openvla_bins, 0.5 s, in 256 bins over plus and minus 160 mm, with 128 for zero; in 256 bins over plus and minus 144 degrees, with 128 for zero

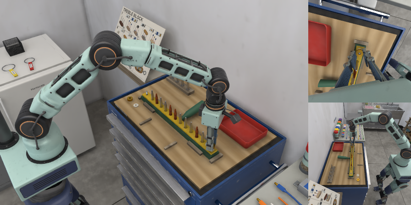R 213 150 1117, 6 78 63, -45 58 -68, 25. Base. Camera 905, -6 -78 -63

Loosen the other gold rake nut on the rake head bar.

128 128 128 124 84 92 0 128 128 128
